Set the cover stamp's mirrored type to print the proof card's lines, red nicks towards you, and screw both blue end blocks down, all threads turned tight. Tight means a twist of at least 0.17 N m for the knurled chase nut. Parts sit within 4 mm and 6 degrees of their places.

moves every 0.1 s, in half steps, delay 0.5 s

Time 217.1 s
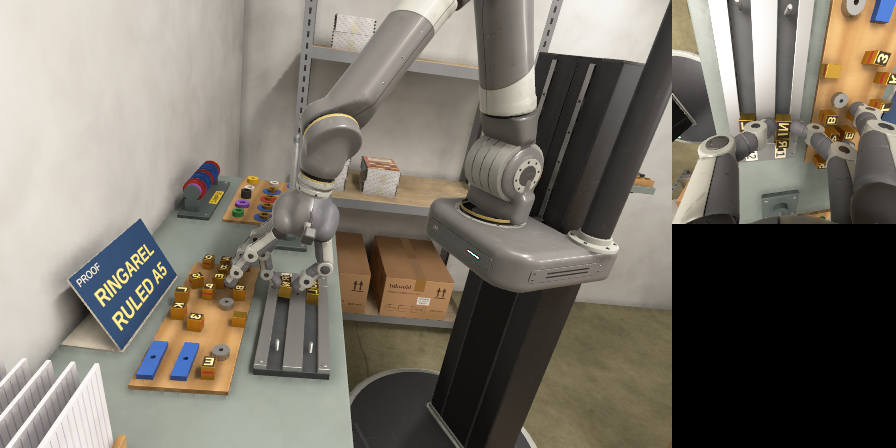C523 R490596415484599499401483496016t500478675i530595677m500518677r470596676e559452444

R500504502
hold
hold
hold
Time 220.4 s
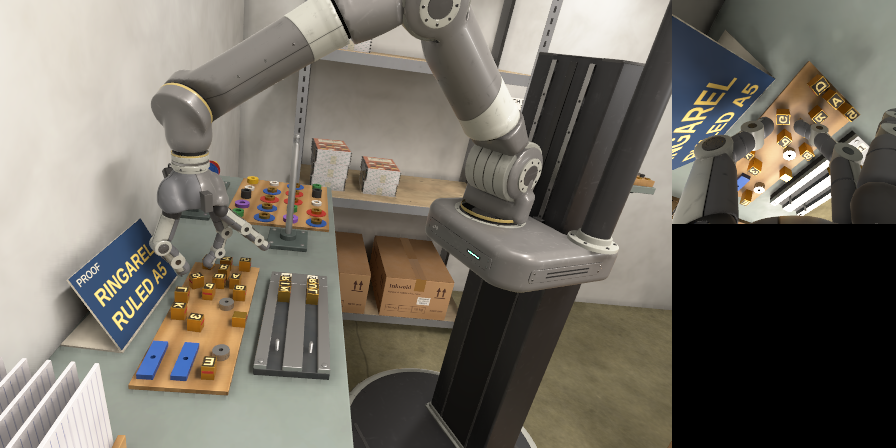C523 R448594421504600502576496564026t500474675i530625657m500524678r470625657e531476424

R500510500
R500522498
R500526498
R500520500t500503500m500497500
R500512502t500504500m500496500
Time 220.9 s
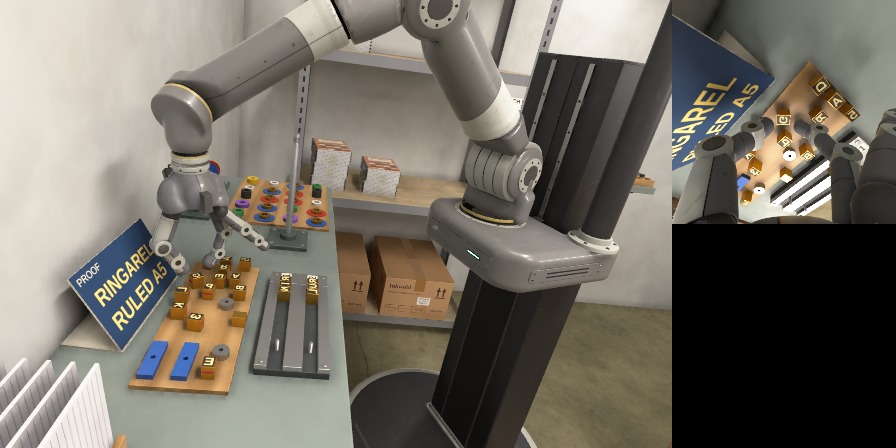C523 R448594421504600502576496564026t500474675i530625657m500524678r470625657e531476424

Rm500496500
R500502500t500504500m500496500
Rt500501500m500497499r500499501
R500498500t500505498i500497503m500490496r500495504
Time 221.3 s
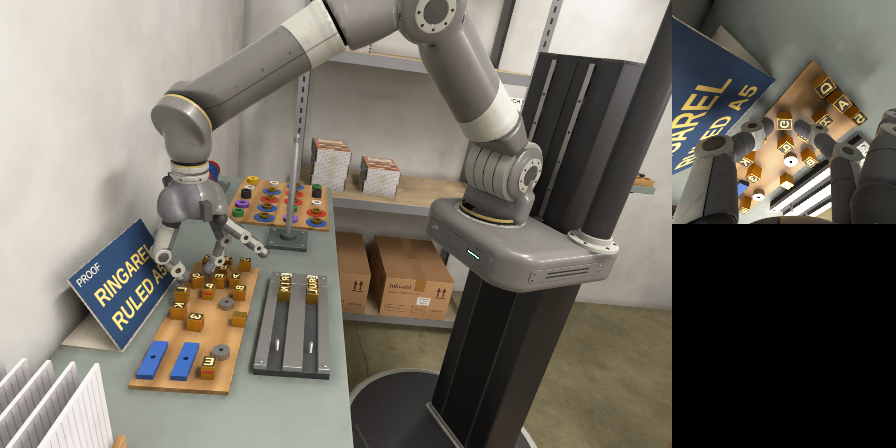C523 R448599421504600503576496564026t500474675i530625657m500524678r470625657e530477423

R500492500t500510496i500493506m500483493r500493506
R500474500i500491508m500483493r500493506
R502458500500498500500t500511496i500492506m500483494r500492506
R509458497500486500500i500492506r500492506
R517470495500470500500i500494504r500492506
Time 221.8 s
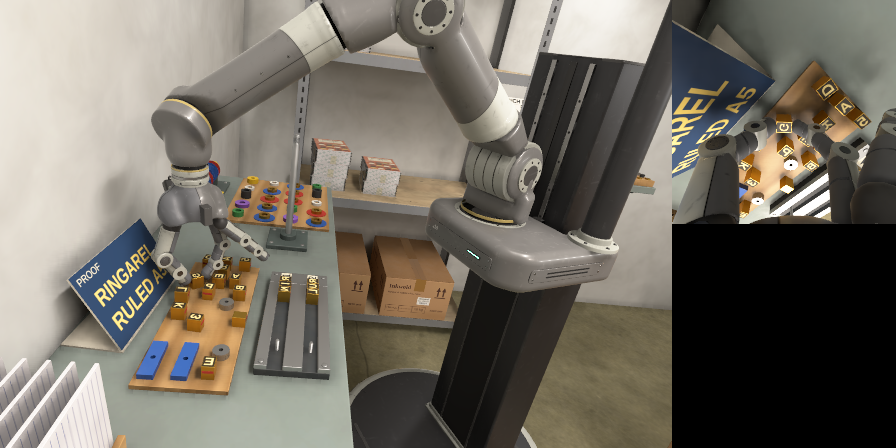C523 R448600421504600502576496564019t500478675i530625657m500520678r470625657e529478423

R534486491502444498500i500498501r500492505
R549496487505420497500r500492505e528468518
R557500486507408497500i500503498r500493504e531466521
R559500487506404499500r500493504
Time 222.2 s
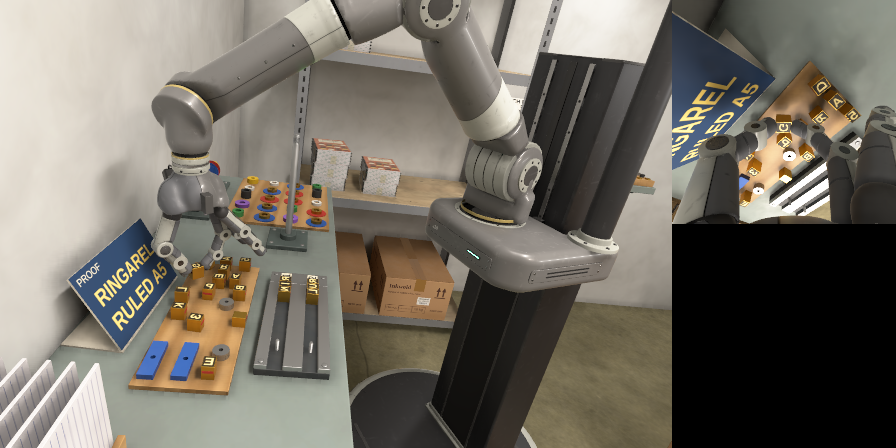C523 R448594421503600503575496566016t500478675i530613667m500518677r470615665e531476424

R559498485504404499500
R561498485504402499500i500503498r500495502
R561500485506402501500
R561500485504404503500r500497501
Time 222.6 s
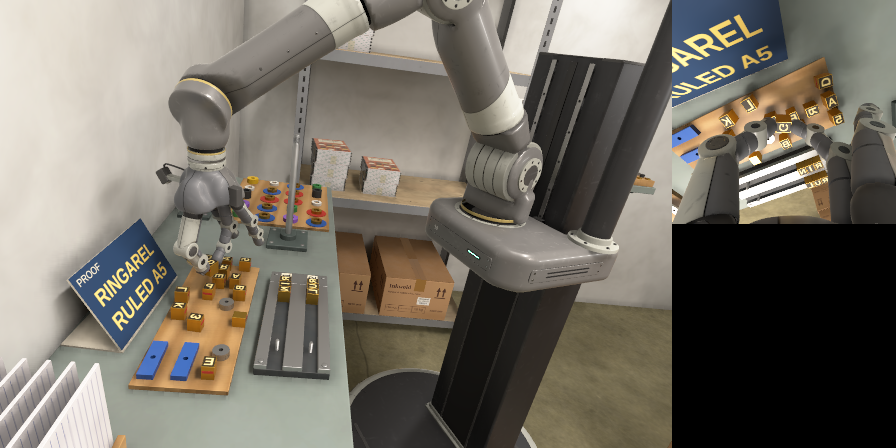C523 R457591419502600506534493594016t500478675i530604673m500518677r470606671e536470427

R561498485504404503500r500497501
R558498489504404503500
R556500488502406502500
R552500490502414502500
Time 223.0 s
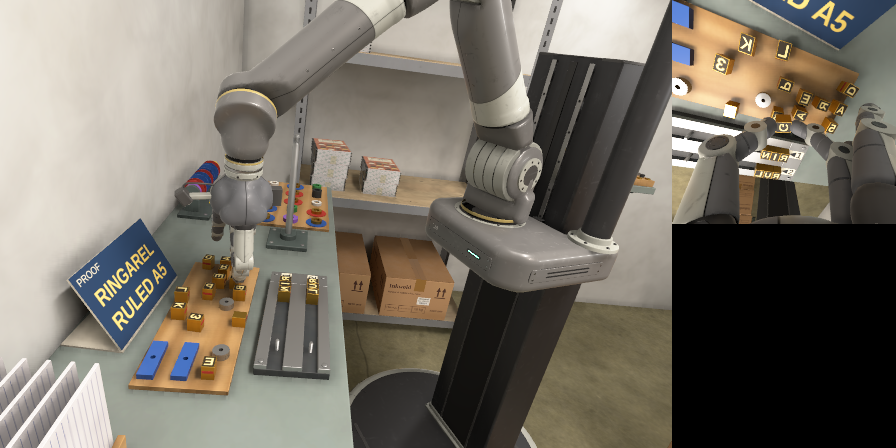C523 R470591416496599510460489591016t500478675i530605672m500518677r470598675e545462432

R540506492502436502500
R525514494500460502500
R510520498498482500500
R502522500
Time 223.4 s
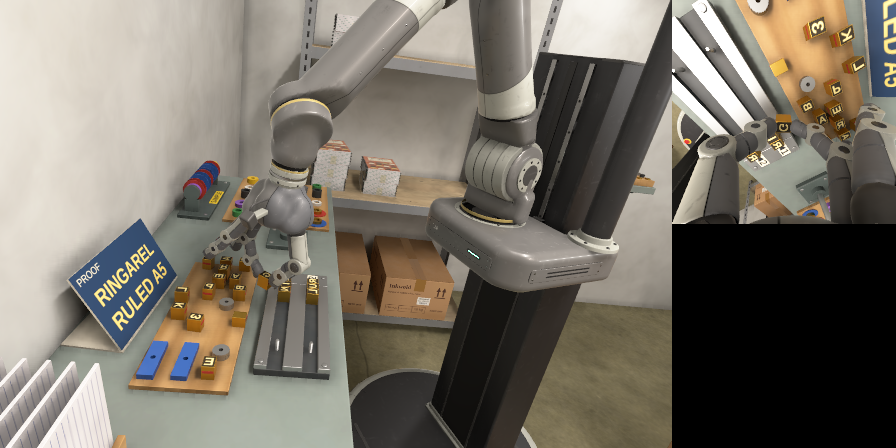C523 R483591412486599506409485539016t500478675i530605672m500518677r470595676e556455439

R500516502
R500506500
hold
hold
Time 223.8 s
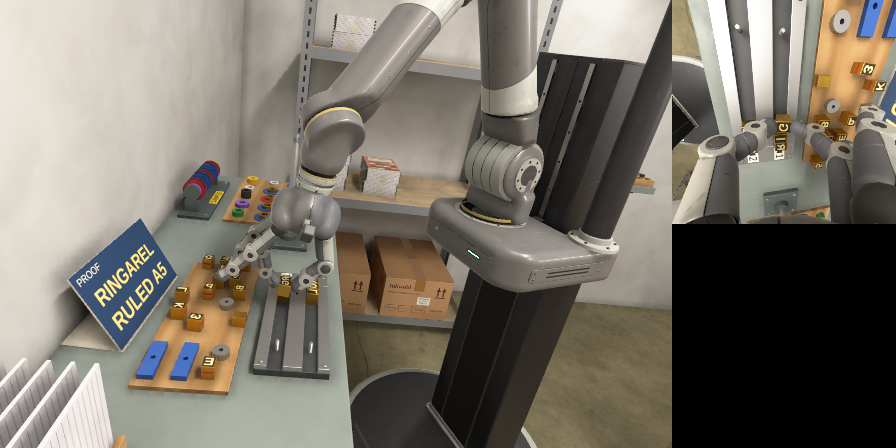C523 R491593410483599500402483497016t500478675i530605672m500518677r470595676e561452443

R500506502
R500510502
R502506502
R504502501
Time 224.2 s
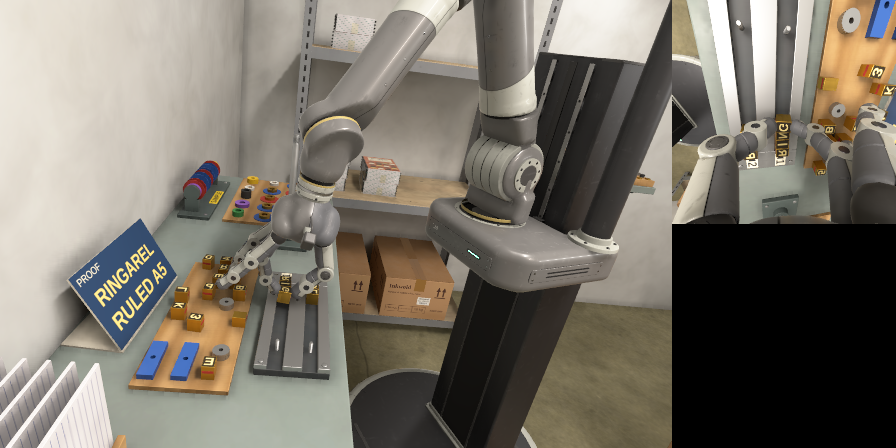C523 R491596410483599499401483496016t500478675i530605672m500518677r470595676e558453443

R504502501
R502504502
R500502502
R500500502
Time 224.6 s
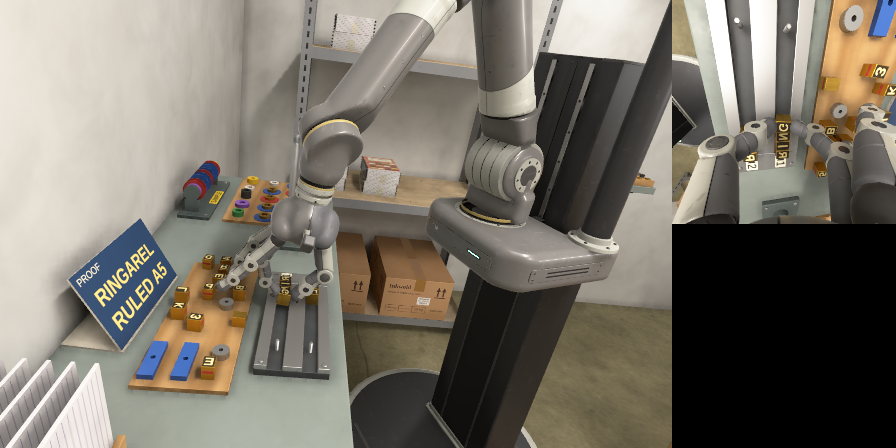C523 R491597411483599499401483496016t500478675i530605672m500518677r470595676e558453442

hold
hold
R500500502t500508497m500487495
Rt500503499i500501499m500496499
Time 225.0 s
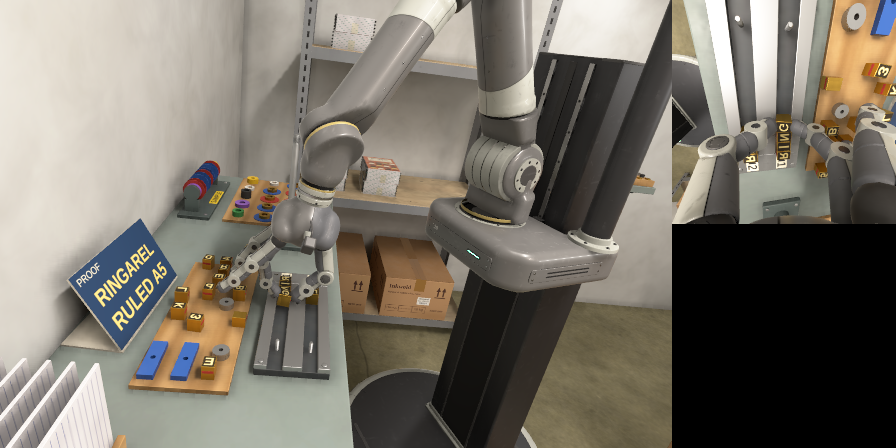C523 R491598411483599499401483497016t500479675i530605672m500518677r470595676e557453442

R500498502t500499500i500501500m500501500
R500494500t500498500m500502500
R500486500t500497500i500502499m500502500
R499476496500502500500t500498500i500501500
R489474478500522498500i500507495m500502500r500511494
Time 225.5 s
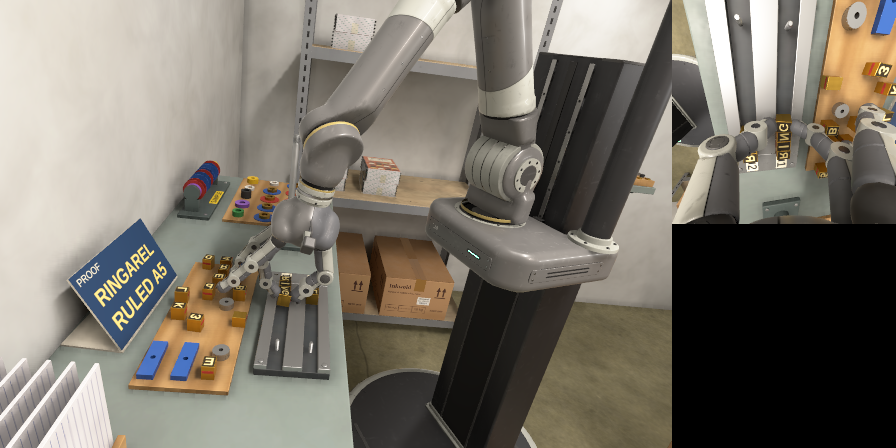C523 R491598411483599499401483497016t500479675i530605672m500518677r470595676e557453442

R477478452501544496500i500509493m500502500r500520489
R463488424501568494500t500499500i500515488r500520488
R454496408499588494500i500515488r500517488
R451500399497596493500i500511491m500501500r500511492
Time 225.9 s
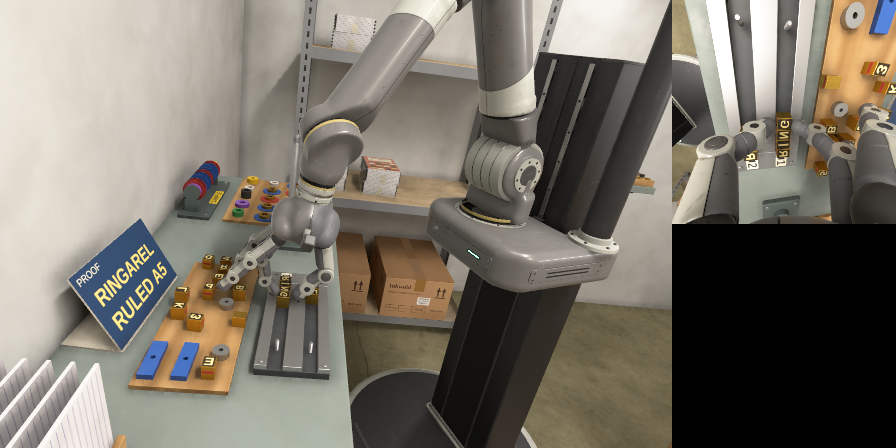C523 R491596411483599499401483497021t500476675i530605672m500521678r470595676e558453443

R451500399495596493500i500507495r500507494
R450500401492594497500r500503497
R452502406492592499500i500505496r500502498e463556440
R462508421492576499500t500499501i500507494
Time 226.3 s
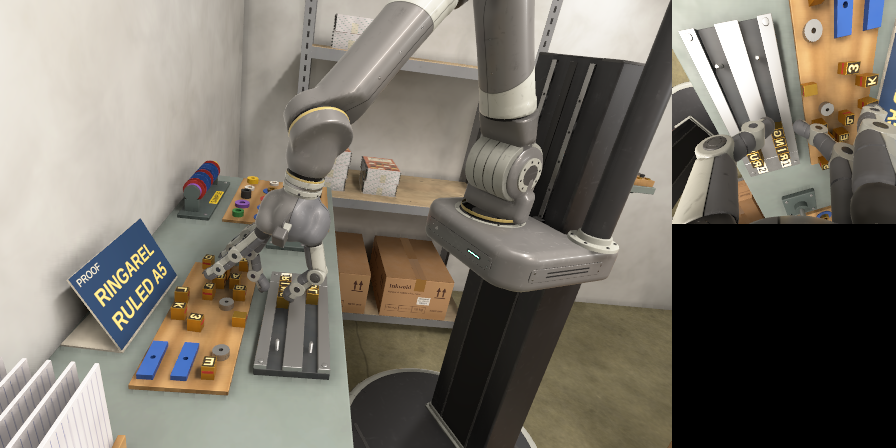C523 R486592402487599504405486529024t500475675i530609669m500523678r470612666e556455436

R470514443494554499500
R484512471496530501500
hold
R500500502
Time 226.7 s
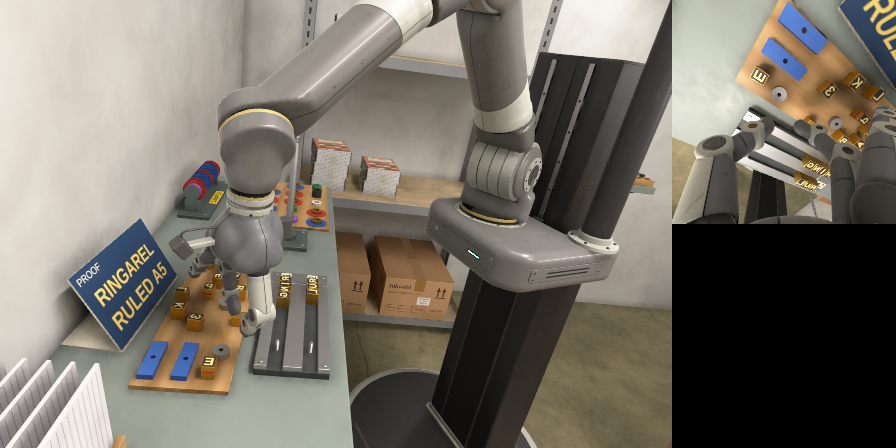C523 R475592379497600507450492586026t500475675i530618663m500524678r470623658e546467418

hold
hold
hold
R500510500
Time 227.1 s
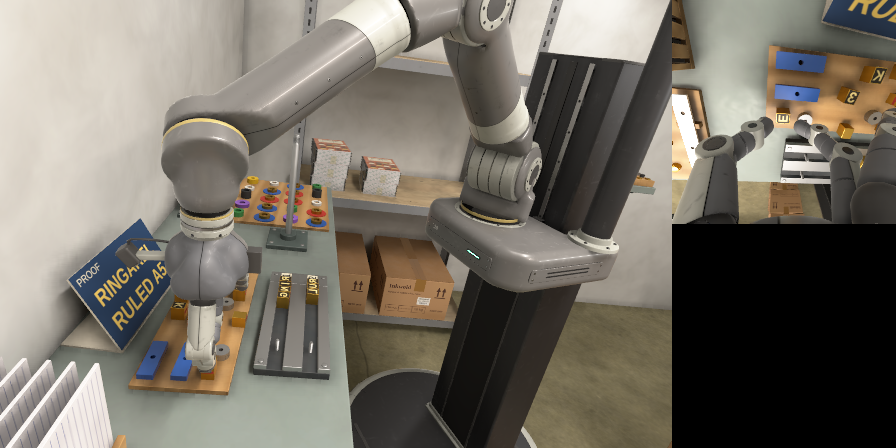C523 R469594366501600505492495600027t500474676i530624657m500524678r470625657e541477409

R500522500500498500500
R502526500
R502520502t500505500m500496500
R500512500t500506500m500495500
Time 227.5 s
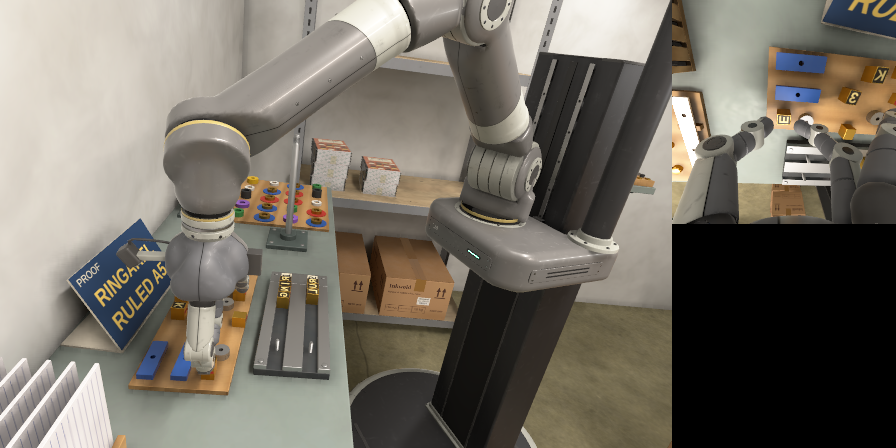C523 R469594366500600504492496600027t500473676i530625657m500524678r470625657e541477410

Rt500506500
R500502500t500502499m500497499r500499501
Rt500506497i500497502m500490496r500495504
R500498500t500510496i500493506m500484494r500493506
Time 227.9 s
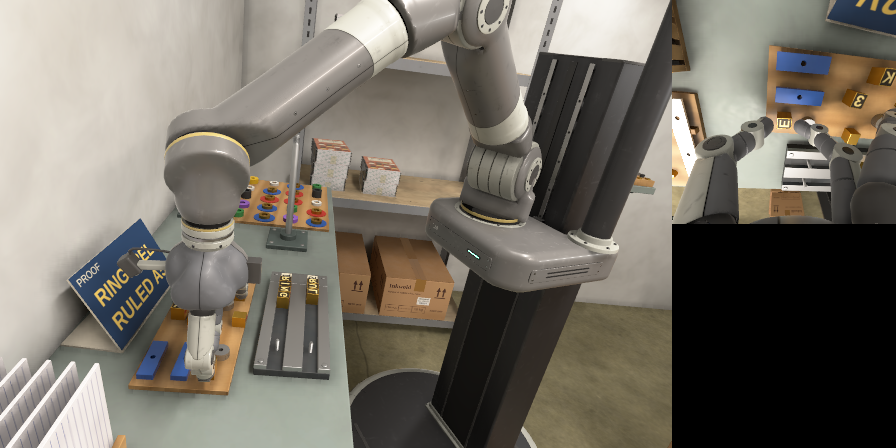C523 R469598366500600504491496599027t500473676i530625657m500524678r470625657e540478409

R500492500t500511495i500493506m500483493r500492506
R500472500t500511496i500492506m500483493r500492506
R502456502500498500500t500512496i500492506m500482493r500492506
R510458514498488500500i500492506r500492505
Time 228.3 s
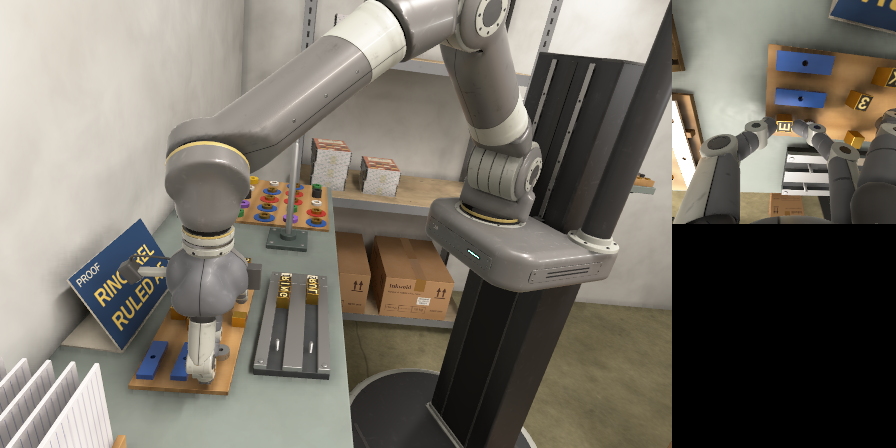C523 R469600366500600504491496599019t500478676i530625657m500521678r470625657e540479408

R522472530498472500500i500492505r500492505
R538486554496448499500i500492505r500492505
R555494575494430497500i500494504r500492505
R564498587495420495500i500493504r500492504
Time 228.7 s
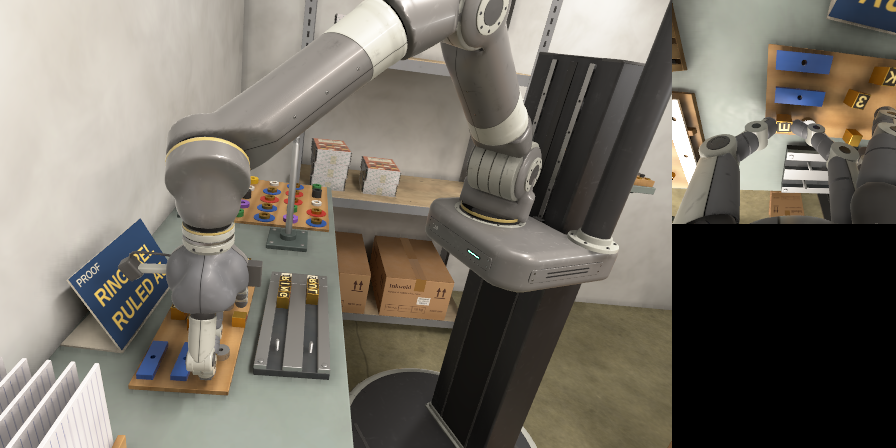C523 R469597366500600504491496599016t500479675i530617664m500519677r470616664e541478409

R563500589495416493500i500496502r500491504
R564500587495416493500
R564498587495416491500i500498501r500496502
R564498585497416491500
